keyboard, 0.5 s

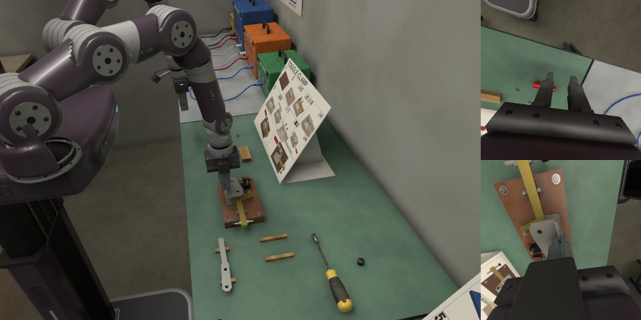R -84 683 804, 1 100 0, -98 1 -18, 3. L -256 627 1228, 0 100 0, -26 0 97, 29. Base. Camera 758, -3 59 80, 100 6 0

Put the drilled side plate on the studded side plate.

R> a1 f6 x3
